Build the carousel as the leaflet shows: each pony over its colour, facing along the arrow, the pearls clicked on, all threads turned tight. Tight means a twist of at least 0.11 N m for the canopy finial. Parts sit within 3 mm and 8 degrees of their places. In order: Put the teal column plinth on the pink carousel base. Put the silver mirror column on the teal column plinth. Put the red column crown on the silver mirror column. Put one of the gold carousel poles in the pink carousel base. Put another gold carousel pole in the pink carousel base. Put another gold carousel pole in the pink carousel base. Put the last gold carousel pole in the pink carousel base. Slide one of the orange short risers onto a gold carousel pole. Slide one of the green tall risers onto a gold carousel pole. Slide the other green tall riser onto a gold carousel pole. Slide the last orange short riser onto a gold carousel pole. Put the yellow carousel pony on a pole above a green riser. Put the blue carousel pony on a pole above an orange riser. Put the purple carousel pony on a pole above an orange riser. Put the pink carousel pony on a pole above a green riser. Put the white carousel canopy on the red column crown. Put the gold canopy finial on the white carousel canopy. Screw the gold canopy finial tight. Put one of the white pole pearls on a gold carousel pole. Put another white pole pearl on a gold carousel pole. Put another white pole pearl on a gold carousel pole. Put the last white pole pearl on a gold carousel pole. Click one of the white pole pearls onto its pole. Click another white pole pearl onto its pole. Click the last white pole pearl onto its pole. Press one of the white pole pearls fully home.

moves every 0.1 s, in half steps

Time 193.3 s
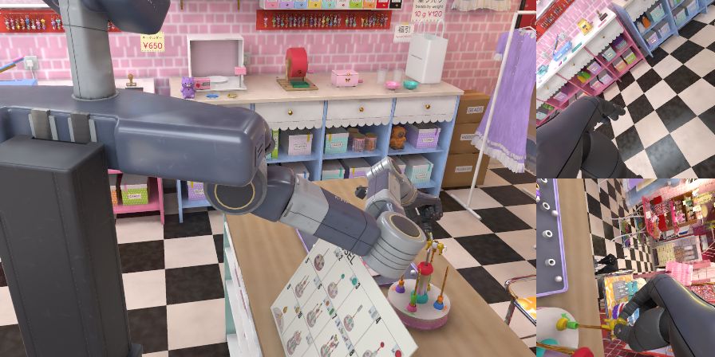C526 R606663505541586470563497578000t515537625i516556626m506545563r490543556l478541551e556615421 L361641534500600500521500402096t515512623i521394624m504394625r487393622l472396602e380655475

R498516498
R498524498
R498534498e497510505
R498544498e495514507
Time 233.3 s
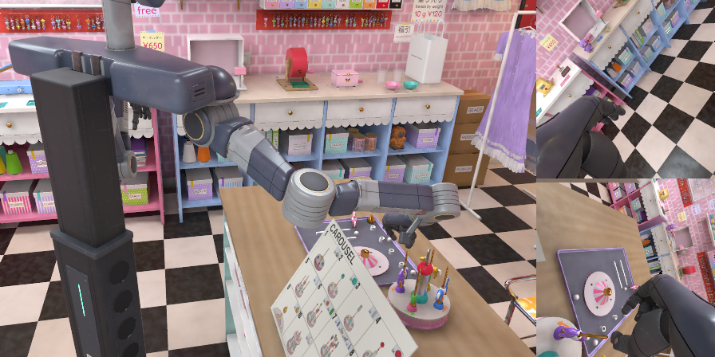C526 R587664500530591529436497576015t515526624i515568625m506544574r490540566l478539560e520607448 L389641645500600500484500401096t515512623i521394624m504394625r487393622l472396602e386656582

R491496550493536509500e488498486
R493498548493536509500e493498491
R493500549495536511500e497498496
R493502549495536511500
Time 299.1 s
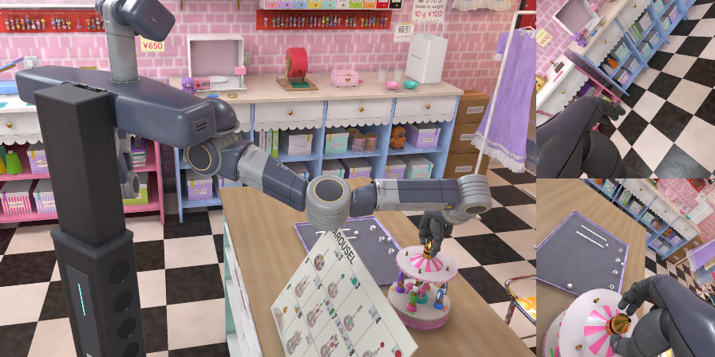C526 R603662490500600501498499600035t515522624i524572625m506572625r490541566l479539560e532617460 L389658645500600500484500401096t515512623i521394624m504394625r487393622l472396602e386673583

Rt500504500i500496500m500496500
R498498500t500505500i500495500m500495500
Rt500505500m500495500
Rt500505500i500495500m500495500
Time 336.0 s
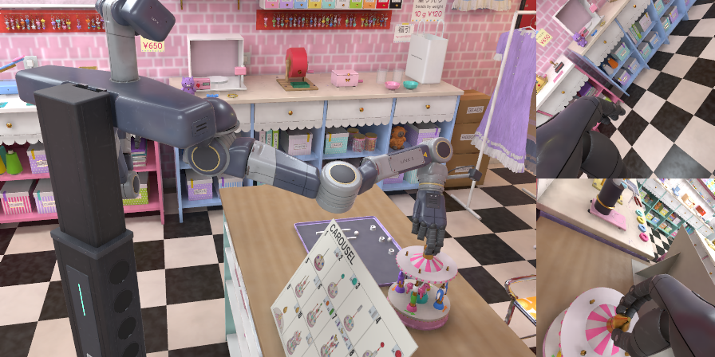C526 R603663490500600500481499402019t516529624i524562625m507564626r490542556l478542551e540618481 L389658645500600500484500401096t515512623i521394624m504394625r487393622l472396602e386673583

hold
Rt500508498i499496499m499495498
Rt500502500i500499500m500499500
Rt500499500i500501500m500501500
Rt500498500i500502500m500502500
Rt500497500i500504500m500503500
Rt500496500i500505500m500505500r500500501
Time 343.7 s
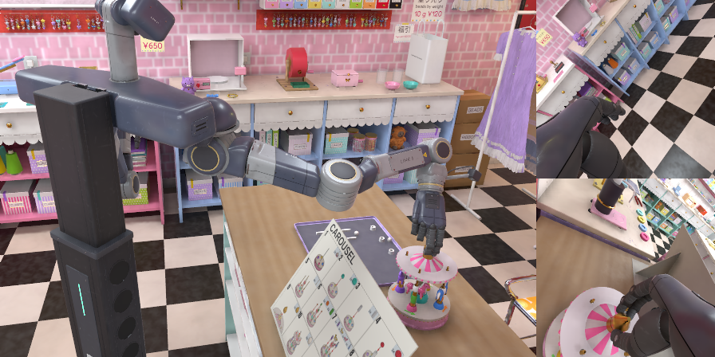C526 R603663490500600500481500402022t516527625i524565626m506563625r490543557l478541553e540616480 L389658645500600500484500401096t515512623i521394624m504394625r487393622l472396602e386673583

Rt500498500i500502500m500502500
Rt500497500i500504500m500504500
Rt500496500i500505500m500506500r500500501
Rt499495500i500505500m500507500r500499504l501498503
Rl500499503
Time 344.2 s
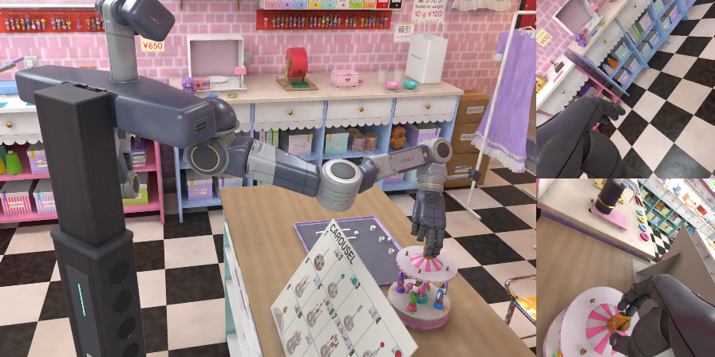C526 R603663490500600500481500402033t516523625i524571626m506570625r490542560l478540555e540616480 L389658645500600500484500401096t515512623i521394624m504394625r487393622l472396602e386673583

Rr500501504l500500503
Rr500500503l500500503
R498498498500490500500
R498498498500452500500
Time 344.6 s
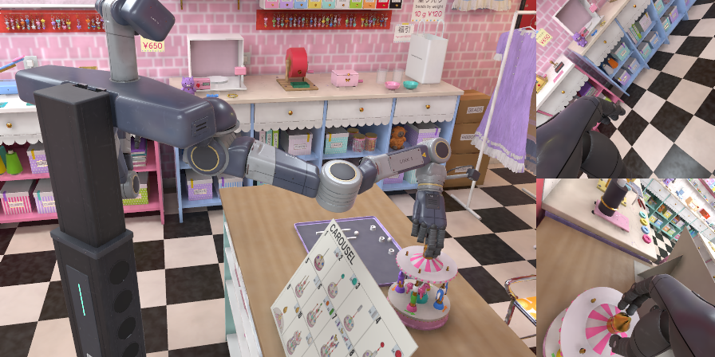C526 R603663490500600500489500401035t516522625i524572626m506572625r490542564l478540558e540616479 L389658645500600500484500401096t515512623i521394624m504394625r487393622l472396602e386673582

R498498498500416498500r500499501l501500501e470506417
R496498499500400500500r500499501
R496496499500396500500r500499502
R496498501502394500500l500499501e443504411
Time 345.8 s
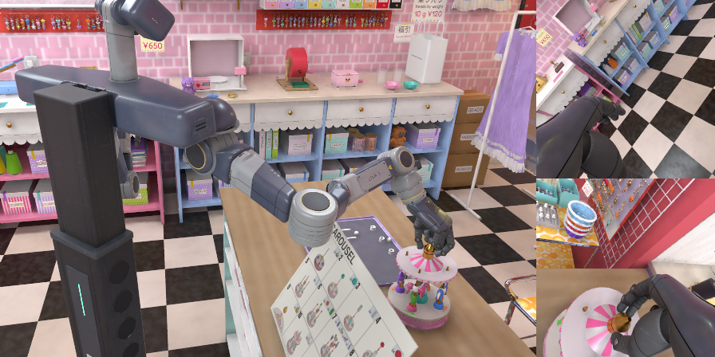C526 R603663490500600500586500448026t515526625i524566626m506568625r490540566l478539560e523619449 L389658645500600500484500401096t515512623i521394624m504394625r487393622l472396602e386673582

Rt500506500i500493500m500495500
Rt500505500i500493500m500495500
Rt500500499i500498500m500495500
Rt500503499i499496499m500499500
Rt501515496i498491497m500495498r500500499l500500499
Rt503527491i497486495m500490495r500500497l501500497
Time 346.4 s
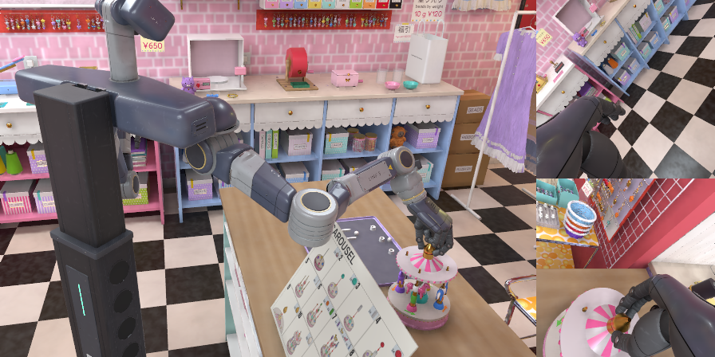C526 R603663490500600500586500448020t515528625i524562626m506563626r490540566l478539559e523619449 L389658645500600500484500401096t515512623i521394624m504394625r487393622l472396602e386673582

Rt504534486i497482493m500486493
Rt503532487r500500497l501501497
Rr500500497l501501497
hold
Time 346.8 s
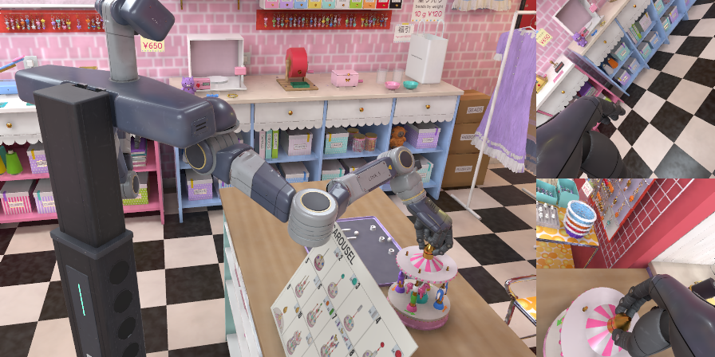C526 R603663490500600500585500448017t515530624i525561626m507563625r490540562l479540556e523619449 L389658645500600500484500401096t515512623i521394624m504394625r487393622l472396602e386673582

Rr500500497l500500498
hold
R498496500500502500500r499501497l500500498
R498496500500514500500
R498496500500526500500e519492520
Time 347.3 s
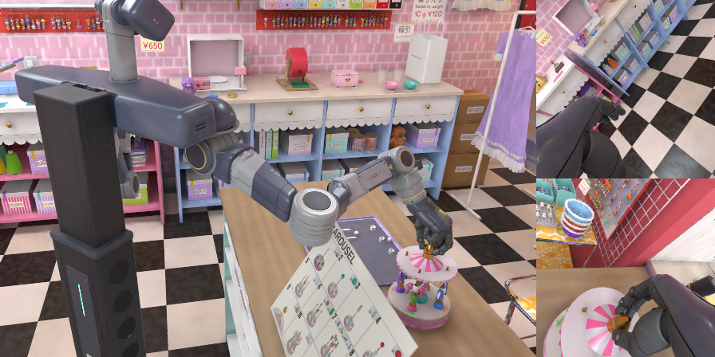C526 R603663490500600500583500444017t515530624i525561626m507563625r490541558l479540553e524619450 L389658645500600500484500401096t515512623i521394624m504394625r487393622l472396602e386673582

R498496498500532500500t504531487r500501499l500501499
R496496499500534500500
R496496499500534500500
R496496499500534500500t508531488m498484493r500501499l500501499
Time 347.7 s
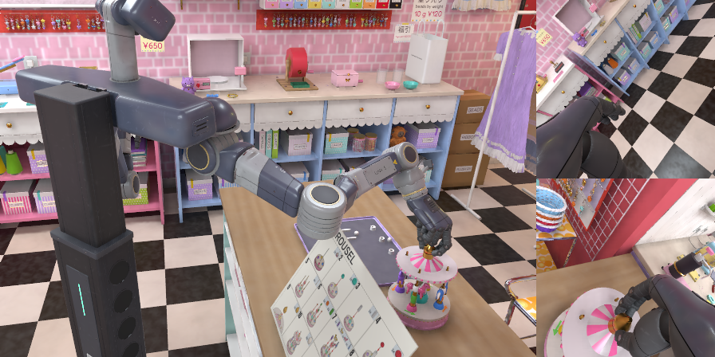C526 R603663491500600500566500425017t511531624i525560626m508565625r490542557l478541552e528618456 L389658645500600500484500401096t515512623i521394624m504394625r487393622l472396602e386673582

R495496497500534500500
R493496497500534500500t511531487i496485494m498483492r500501499e520494529
R494496499500534500500
R496496499500536500500t513530488
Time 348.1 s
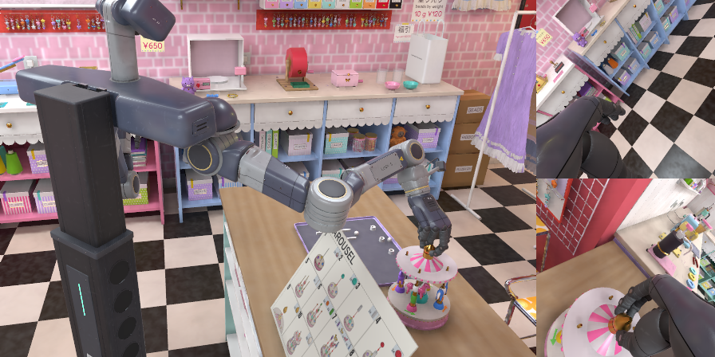C526 R603663491500600500545500411016t510531624i525560626m506564625r490543556l478542551e532618462 L389658645500600500484500401096t515512623i521394624m504394625r487393622l472396602e386673582

R495496497500536500500
R495496497500534500500
R496496499500534502500
R494496499500536502500t514531487i496484494
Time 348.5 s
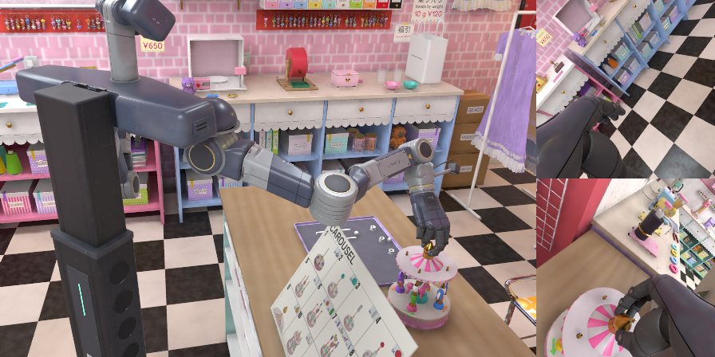C526 R603663490500600500520500402016t511531624i525560625m506564625r490543556l478542551e536618469 L389658645500600500484500401096t515512623i521394624m504394625r487393622l472396602e386673582

R494496499500536500500e515492534
R494496499500532500500
R494496499500520500500
hold
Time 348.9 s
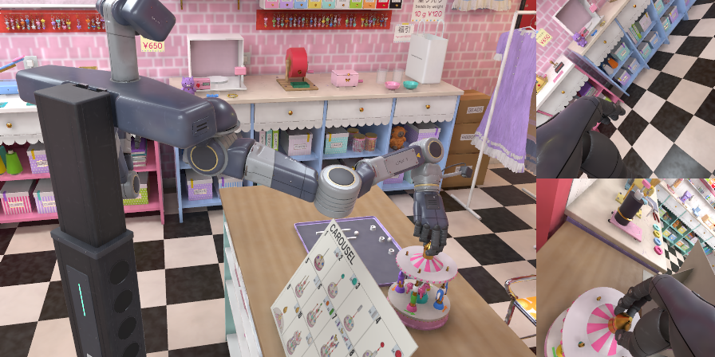C526 R603663490500600500499500400015t511531624i526559626m506564625r490543556l478542551e538617475 L390658645500600500484500401096t515512623i521394624m504394625r487393622l472396602e386673582

hold
Rt512523491i496487495m499488495
Rt504508498i498496499m500496499
Rt500499500i500501500m500501500
Rt500498500i500502500m501502500
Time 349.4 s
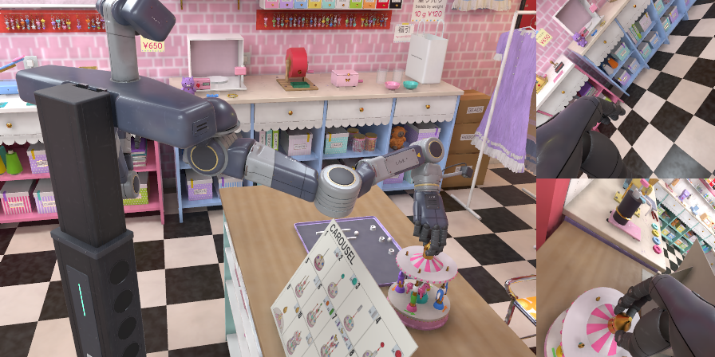C526 R603663490500600500498500400019t511529624i527561626m506565625r490543556l478542551e538617475 L389658645500600500484500401096t515512623i521394624m504394625r487393622l472396602e386673583

Rt500497500i500503500m500503500
R496498499t500497500i499503500m500504500
Rt502492500i500511499m500508500r500500503l500498504
Rt503494500i497511499m500505500r500499504l500499503
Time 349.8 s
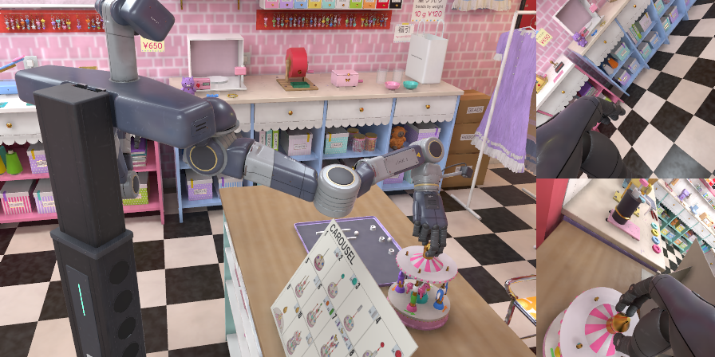C526 R603663490500600500498500400032t512524624i526569626m506571625r490542558l478541553e538617475 L389658645500600500484500401096t515512623i521394624m504394625r487393622l472396602e386673582

Rt503496500i498506499r500498507l501498506
Rr500499504l501500503
R498498500500494500500t501500500i499498500r500500504l500500503
R498498498500468500500r500500502l500500502
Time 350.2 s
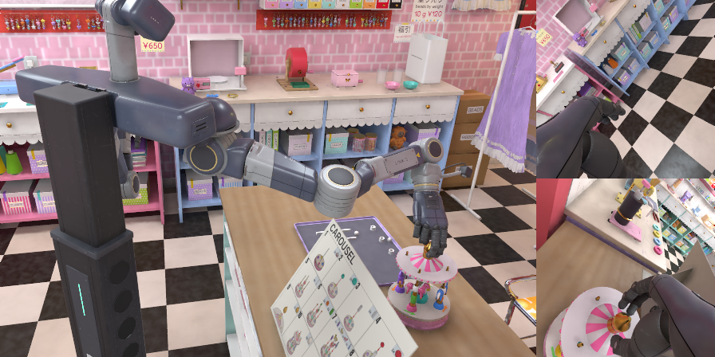C526 R603663491500600500503500400036t514522624i524572625m506572625r490541563l478540557e538617475 L389658645500600500484500401096t515512623i521394624m504394625r487393622l472396602e386673583

R498498498500440500500r500500502e476502443
R496496499500426500500r500500502
R496496499500424498500r500499502l500500501
R496498499502426498500e460502435
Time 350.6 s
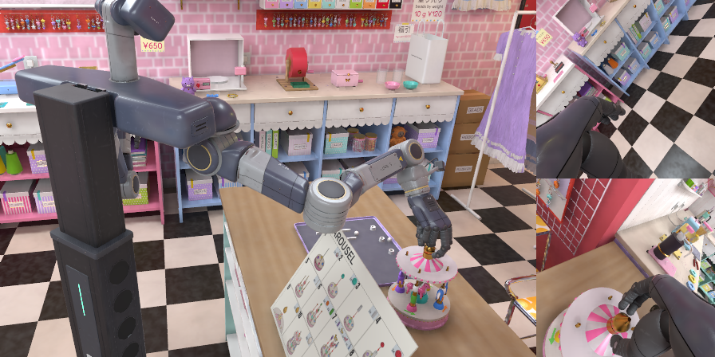C526 R603663490500600500556500417035t514522624i523572625m506572625r490540566l478540559e532618461 L389658645500600500484500401096t515512623i521394624m504394625r487393622l472396602e386673583

R498498500502430500500
R498498500500456500500
hold
hold
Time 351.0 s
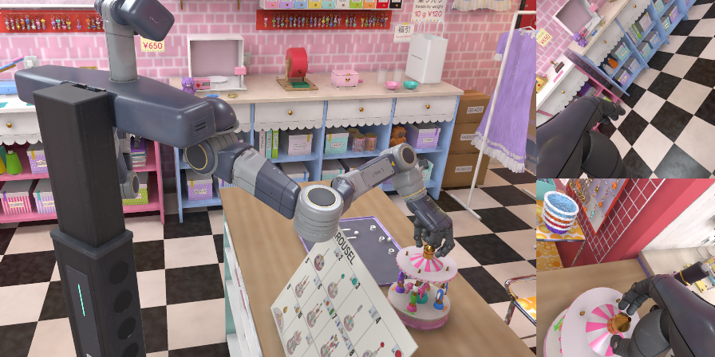C526 R603663490500600500576500435035t514522624i523572625m506572625r490540566l478540559e526618453 L389658645500600500484500401096t515512623i521394624m504394625r487393622l472396602e386673582

Rl501499500
Rt501503500i500497500m500496500
Rt501504500i500496500m500495500
Rt500504500i500496500
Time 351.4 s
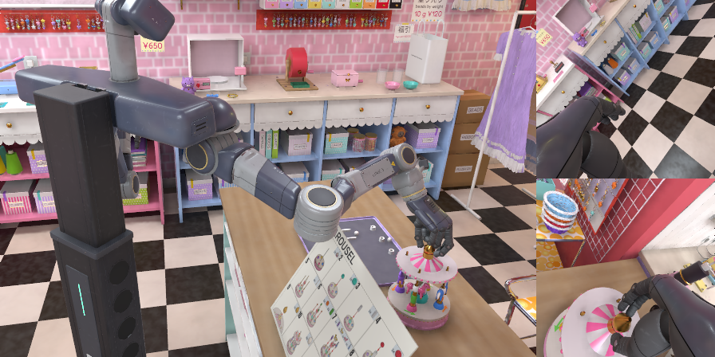C526 R603663490500600500575500434029t515525624i523569625m506568625r490540566l479539559e526618453 L389658645500600500484500401096t515512623i521394624m504394625r487393622l472396602e386673582

Rt500503500i500496500m500495500
Rt500503500i500496500m500495500
Rt500503500i500496500m500495500
Rt500503500i500496500m501495500
Rt500499500i500501500m500499500
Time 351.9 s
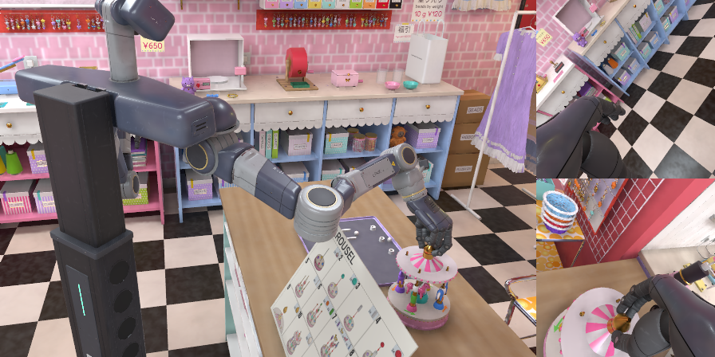C526 R603663490500600500575500434022t515527624i524564626m506563626r490540566l479539559e526618453 L389658645500600500484500401096t515512623i521394624m504394625r487393622l472396602e386673582

Rt501510497i499495498m500495497r500500498
R496498501t502522493i499490497m499490495r500500497l500500498
Rt503530489i498485495m499486493l501500497
Rt503528489r500500497
Rt503528489i498485495m500485494r500500497l501501497
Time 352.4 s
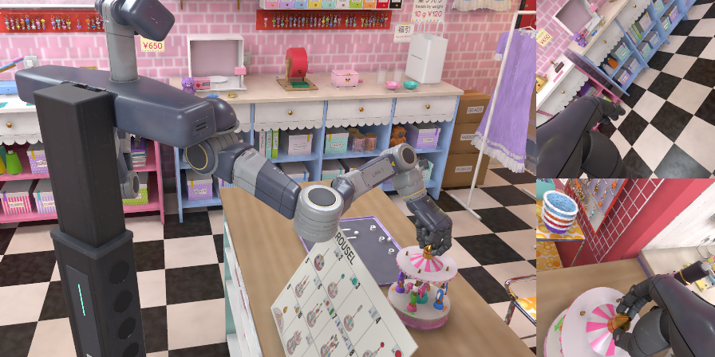C526 R603663490500600500575500434017t515531624i524563625m505562625r490540563l479539557e526618453 L389658645500600500484500401096t515512623i521394624m504394625r487393622l472396602e386673582

Rt503520493i498488496m500489495r500500497
Rt503519494i498489497m500489496r500500497l500500498
R498496498500502500500r500500497l500500498
R498496498500512500500l500500498
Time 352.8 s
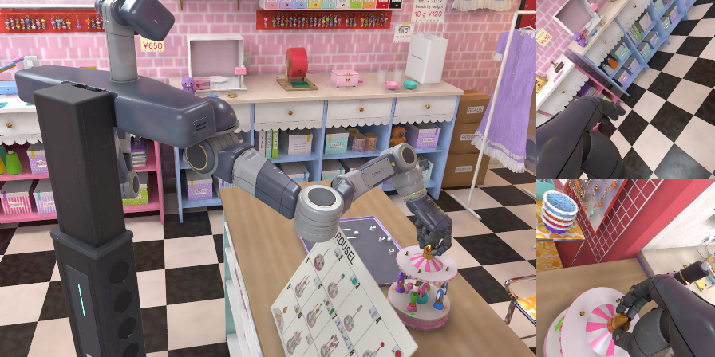C526 R603663490500600500575500434018t515530624i524563625m505562625r491540559l479539554e526618453 L389658645500600500484500401096t515512623i521394624m504394625r487393622l472396602e386673582

R498498500500524500500
R496498501500530500500t503522492r499501498l500501499
R496498501500530500500t504525491i498488496m500488495l500501499e520494525
R496498499500530500500t506527489i498486495m500486493
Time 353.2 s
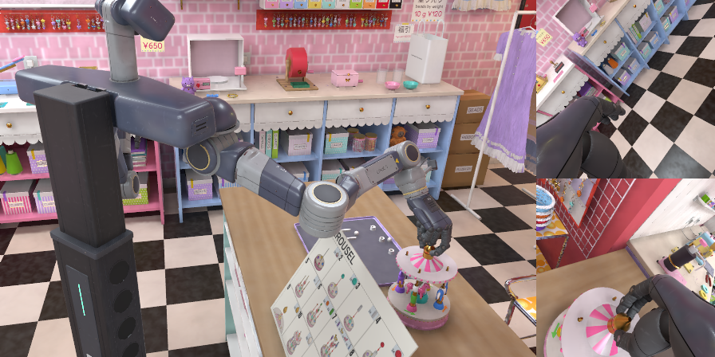C526 R603663490500600500560500420017t512530624i524562625m506562625r490540557l479540552e530618457 L389658645500600500484500401096t515512623i521394624m504394625r487393622l472396602e386673583

R496498499500532500500t508528489i497486495m500485493r500502499l500501499
R496498499500532500500t509528489
R496498499500530500500l500501499
R496498499500530500500
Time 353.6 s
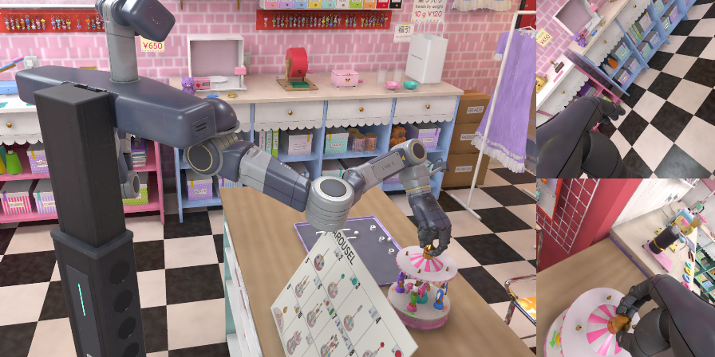C526 R603663490500600500540500409017t509530623i524561625m507563625r490542556l478541551e533618463 L389658645500600500484500401096t515512623i521394624m504394625r487393622l472396602e386673583

R496498499500532500500t513529488m498484492r500501499
R496498499500532500500e517494532
R496496499500530500500t516529488m498483492
R496496499500520500500
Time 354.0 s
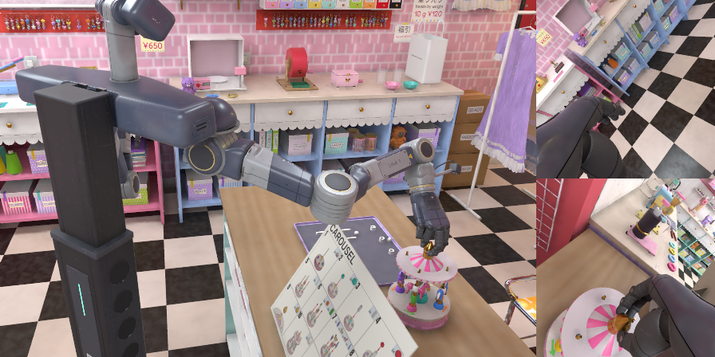C526 R603663490500600500519500402016t508531623i524561625m505562625r490543556l478542551e536618469 L389658645500600500484500401096t515512623i521394624m504394625r487393622l472396602e386673582

hold
Rt516528488i497485494m501487494
hold
Rt513522492i497489496m501491496
Rt504508499i499496499m500497499
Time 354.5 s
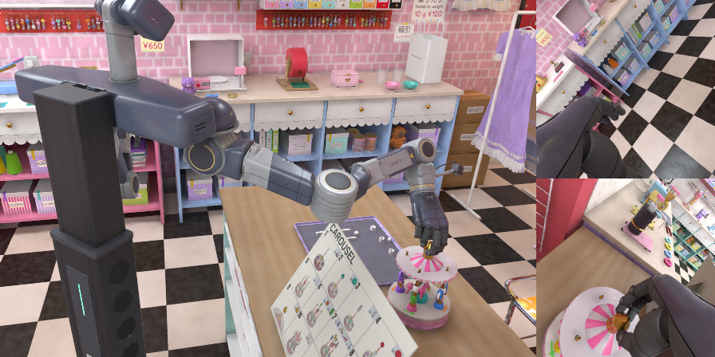C526 R603663490500600500516500401016t510531623i525562625m505561625r490543556l478542551e536618470 L389658645500600500484500401096t515512623i521394624m504394625r487393622l472396602e386673582

Rt499499500i499501500m499500500
Rt500498500i500502500m499502500
R498498500t501498500i500503500m499503500
Rt501497500i500504500m500504500
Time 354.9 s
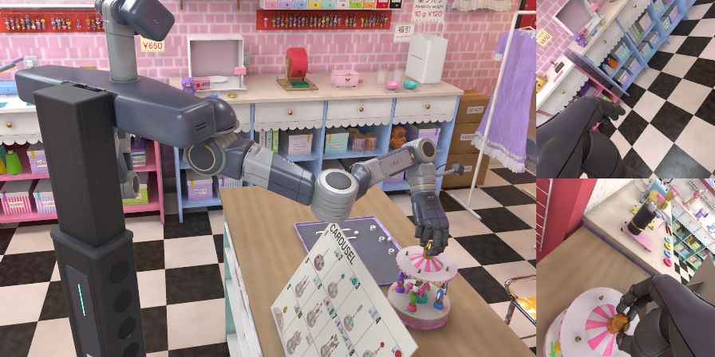C526 R603663490500600500515500401022t508528623i525565625m504564625r490543556l478542551e536618470 L389658645500600500484500401096t515512623i521394624m504394625r487393622l472396602e386673582

Rt504489500i499511500m501512500r500498504l500498504
Rt505490500i499509500r500499503l500499503
Rt505494501m501507500r500498507l501498506
Rm501502500r500499504l501499503
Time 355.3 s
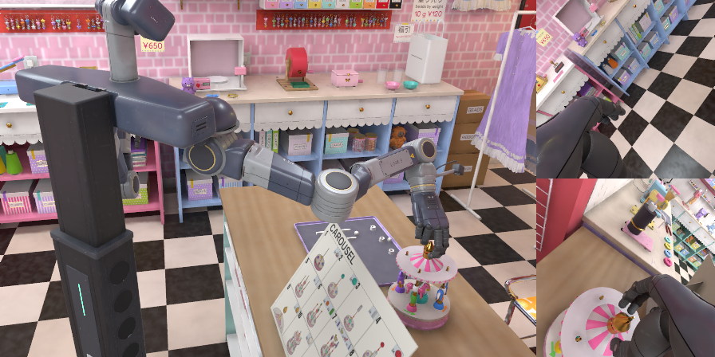C526 R603663490500600500515500401041t514518624i524575625m505574625r490541561l479540556e536618470 L389658645500600500484500401096t515512623i521394624m504394625r487393622l472396602e386673582

Rl500500502
R498490500r500500502l500500502
R498480500
R496472499r500500502
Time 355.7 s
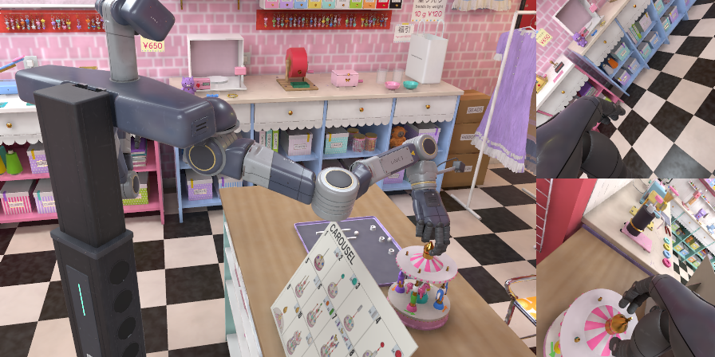C526 R603660490500600500515500401041t514519625i524575625m506574625r490540564l478539558e537617470 L389658645500600500484500401096t515512623i521394624m504394625r487393622l472396602e386673582

R496468499r500500502l500500502
R498478498
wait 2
R496498501
Rt500497500i499505501m500496498
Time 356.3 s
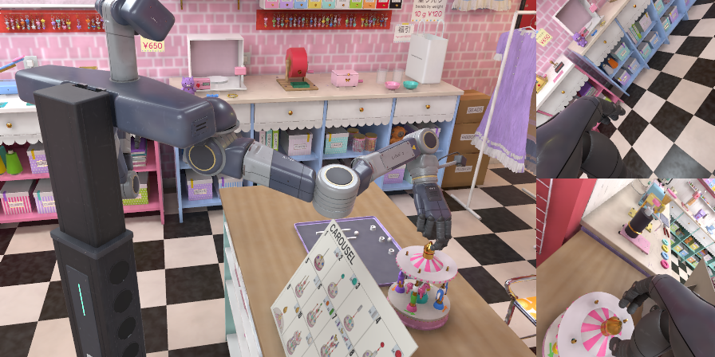C526 R603657490500600500515500401041t514519625i524575625m506574625r490540566l478539560e537615470 L389658645500600500484500401096t515512623i521394624m504394625r487393622l472396602e386673582

Rt500488501i497515502m499483488
Rt501477500i495524500m499471468
Rt501474498i494524497m500476459
Rt501481498i495515497m501488465
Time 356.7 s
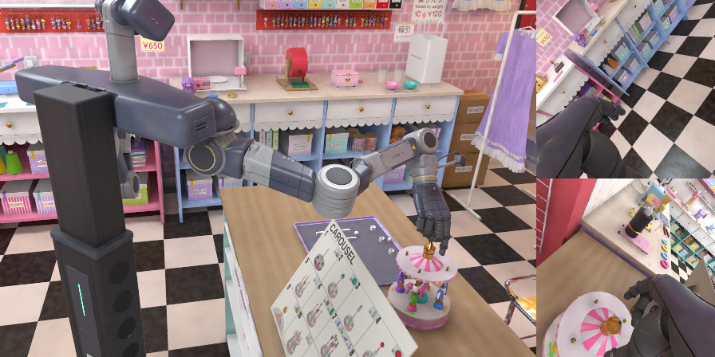C526 R603657490500600500515500401060t515498625i519599626m505546594r490540566l478539560e537615470 L389658645500600500484500401096t515512623i521394624m504394625r487393622l472396602e386673582

Rt500490498i496507498m501498485
Rm501499494
Rm500500497
R498496502t500509501i500496501m500500497
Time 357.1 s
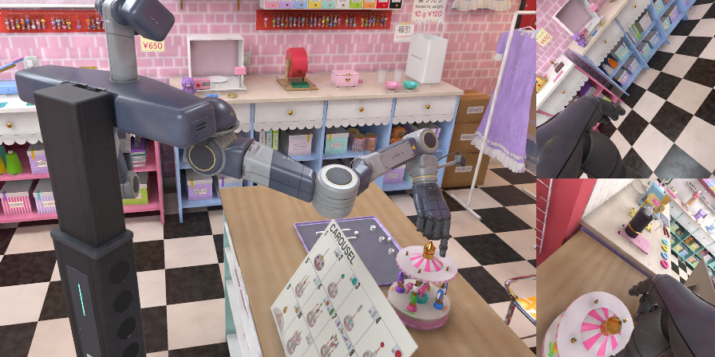C526 R603657490500600500515500401072t515488623i515606624m506543576r490540566l478539560e537615470 L389658645500600500484500401096t515512623i521394624m504394625r487393622l472396602e386673582

R500482514502498498500t500517502i500488502
R505470532501498494500t500515501i500489501
R510480557500498488500t500512500i500487500e513488533
R513498579502496484500t500511500i500488500e517498546
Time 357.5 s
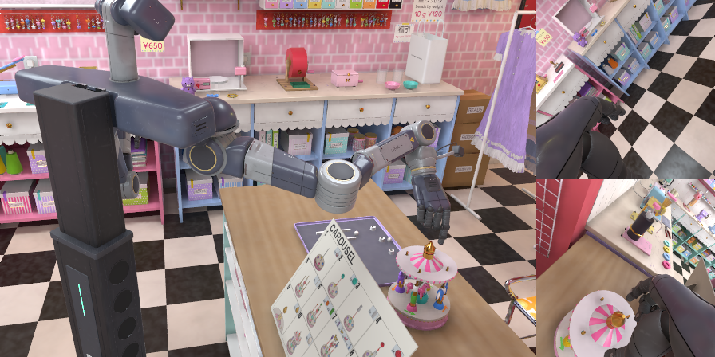C526 R605653498505600501517500401048t515505625i515592625m506544575r490540566l478539560e539613474 L389658645500600500484500401096t515512623i521394624m504394625r487393622l472396602e386673582

R515514591504494483500t500513500i500488500e513508551
R517528592503496481500t500513500i500487500e512516559
R517538589503496481500t500510500i500488500e509524559
R514544581504496483500t500508500i500488500e504524554
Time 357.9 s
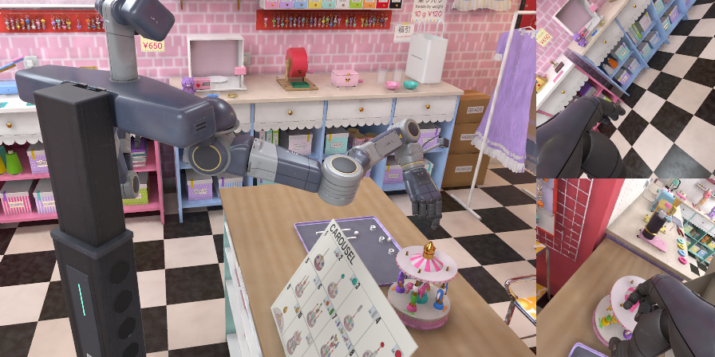C526 R609659518518598503520500402025t515520625i515576625m506544575r490540566l478539560e541616486 L389658645500600500484500401096t515512623i521394624m504394625r487393622l472396602e386673582

R511546563504496487500t500501500i500499500
R507548546503496492500t501512497i502486497m500500498r500500499l501500499
R502546526501498494500t500502500i500496500m500501500r500500501l501500500
R499540510t500503500m500500501
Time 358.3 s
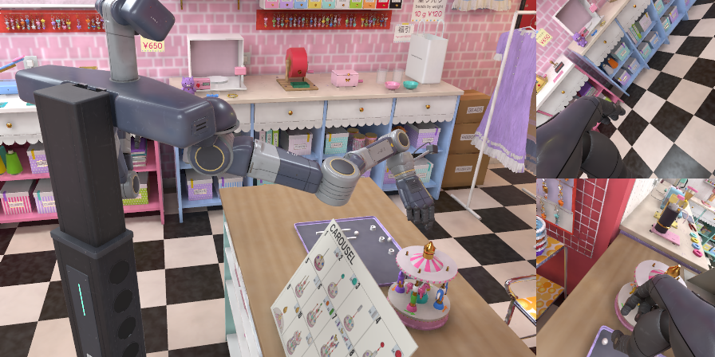C526 R612670529525597505523500403011t516528623i516564624m506544573r490540565l479539559e541621494 L389658645500600500484500401096t515512623i521394624m504394625r487393622l472396602e386673582

R498524500t501515496i501487496m500500499r500500499l500500499
Rt500500501i499500500m500500501r499500500l500499500
Rt499497501l500500501
Rt499492502m500500501r500500501l500500501
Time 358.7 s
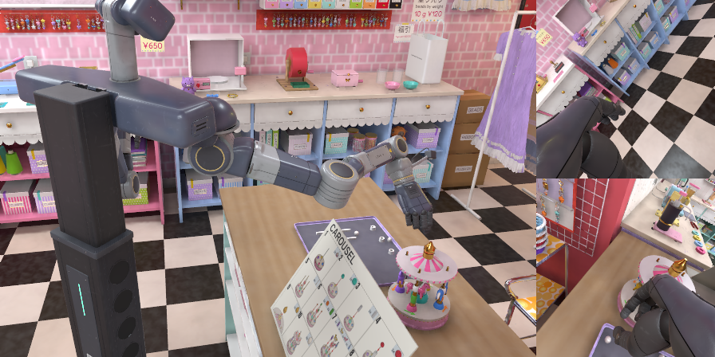C526 R612673529525597506523500403008t515530624i515563625m506544575r490540566l479539559e541623495 L389658645500600500484500401096t515512623i521394624m504394625r487393622l472396602e386673582

B501501500
B506506500
Ri500501500 B515515500
B526525499
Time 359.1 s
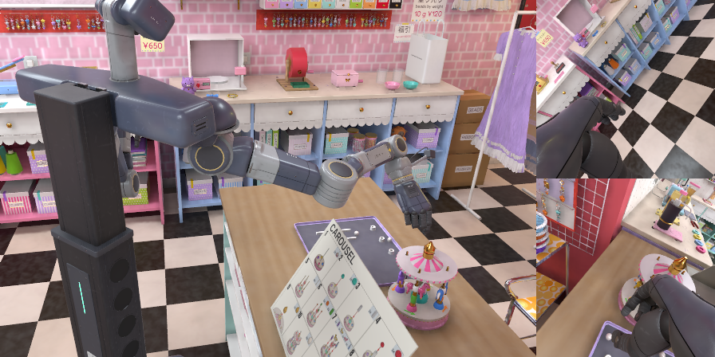C526 R611673532525597506523500403012t515528624i515566625m506544575r490540566l479539560e540623499 L389658647500600500484500401096t515512623i521394624m504394625r487393622l472396602e385673586

B535533499
B540538499
B540539499
B537536499
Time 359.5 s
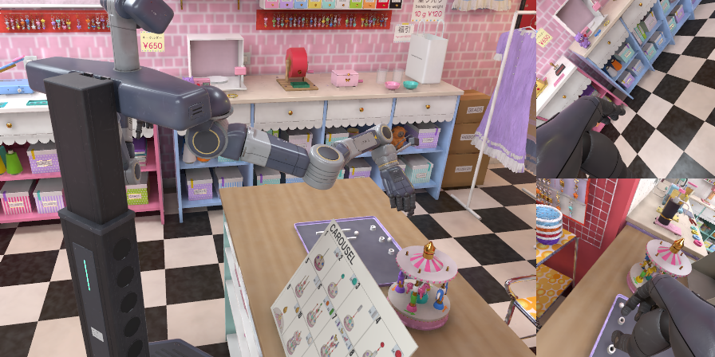C526 R606673557525597505522499403013t515527624i515566625m506544575r490540566l479539560e535623522 L384659673500600499484499401096t515512623i521394624m504394625r487393622l472396602e380673609

B531530499
B522522499
B512512499
hold
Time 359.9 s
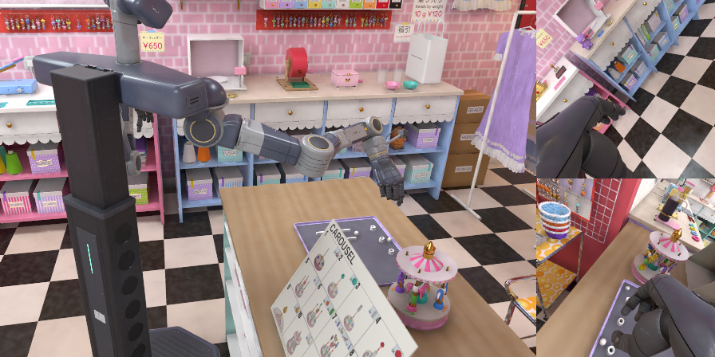C526 R603673570525597505522499402013t515527624i515566625m506544575r490540566l479539560e532623535 L381659687500600499484499401096t515512623i521394624m504394625r487393622l472396602e377673624

hold
hold
hold
hold
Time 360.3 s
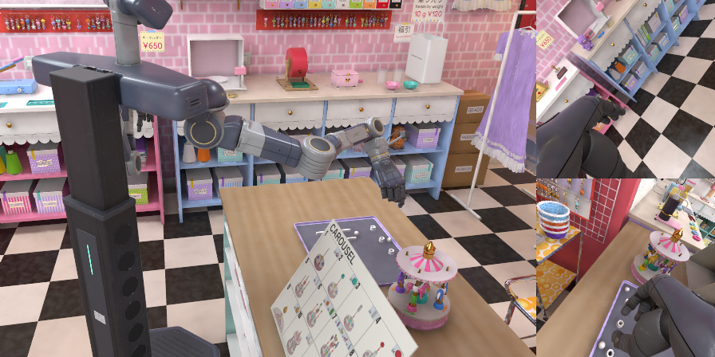C526 R603673568525597506522500402013t515527624i515566625m506544575r490540566l479539560e532623535 L382658685500600500484500401096t515512623i521394624m504394625r487393622l472396602e377673623

hold
hold
hold
hold
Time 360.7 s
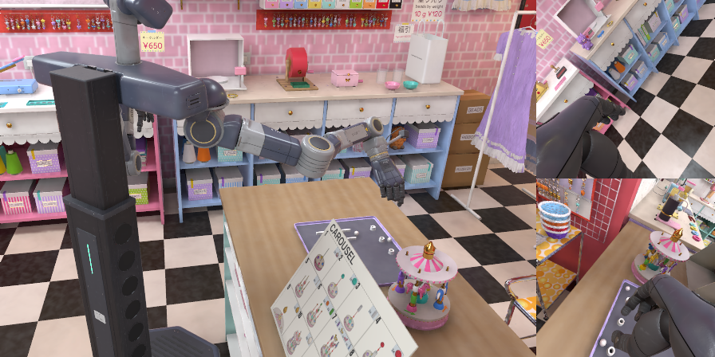C526 R603673569525597505522500402013t515527624i515566625m506544575r490540566l479539560e532623535 L381658686500600500484500401096t515512623i521394624m504394625r487393622l472396602e377673624

hold
R498518500
R496538501
R496552499
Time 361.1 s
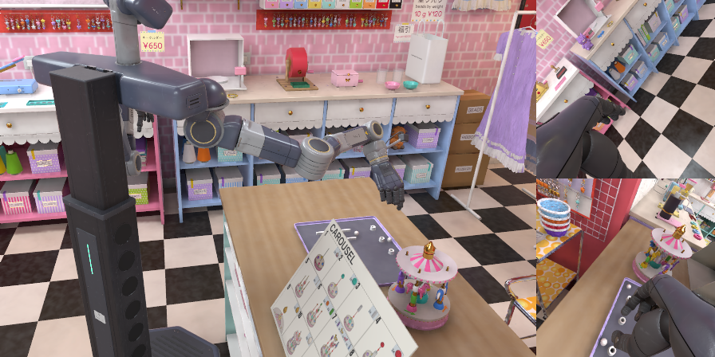C526 R603678569525597505522500402013t515527624i515566625m506544575r490540566l479539560e531625536 L381658686500600500484500401096t515512623i521394624m504394625r487393622l472396602e377673624

R497560496
R495566497
R495566497
R496560499e492518517
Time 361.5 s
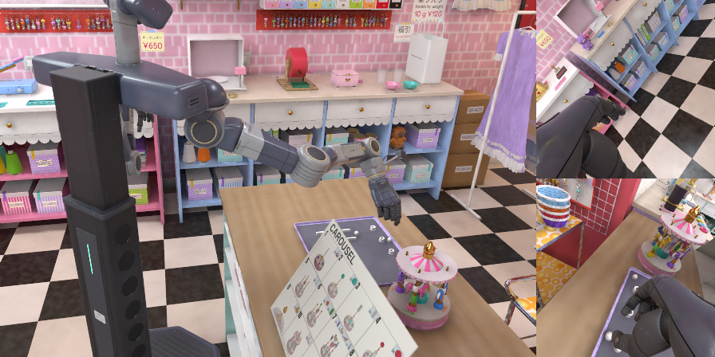C526 R603692568525597505522500402013t515527624i515566625m506544575r490540566l479539560e529632538 L382658686500600500484500401096t515512623i521394624m504394625r487393622l472396602e377673624

R498552498
R498542498
R496532499
R496516499
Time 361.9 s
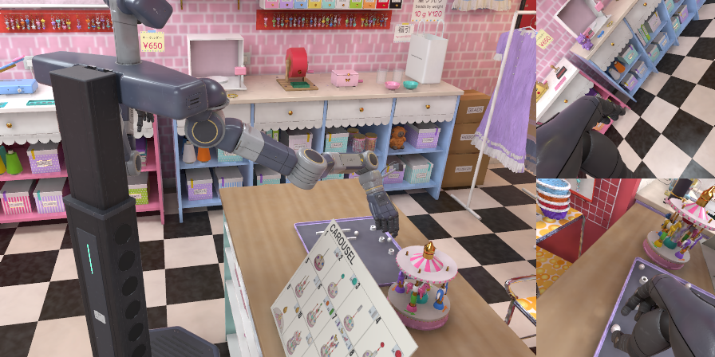C526 R603702568525597505522500402013t515527624i515566625m506544575r490540566l479539560e527635541 L382658686500600500484500401096t515512623i521394624m504394625r487393622l472396602e377673623

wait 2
R498498498
hold
R498504498
R500512498
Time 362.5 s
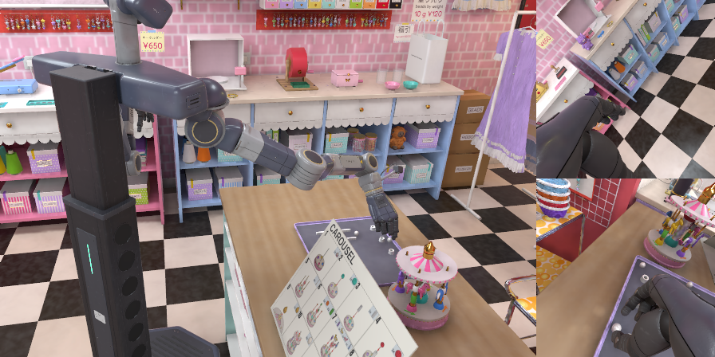C526 R603704568525597505522500402013t515527624i515566625m506544575r490540566l479539560e527636541 L382658686500600500484500401096t515512623i521394624m504394625r487393622l472396602e377673623

R500518500
R498518500
R496514501
R498510498
